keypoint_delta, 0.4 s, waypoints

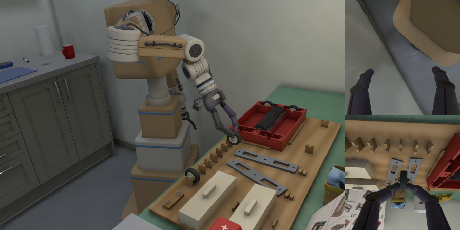R 149 467 816, 44 83 -34, 61 1 79, 9, tips 0 -11 146, 0 14 146. L 0 946 1700, 8 100 -2, -89 7 -45, 126, tips 0 75 146, 0 -74 147. Base. Camera 1409, -4 43 90, 100 9 0

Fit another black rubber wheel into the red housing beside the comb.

R588503547513494502503494488t500519490i500472485 L500500500t500500500i500500500 B500501500
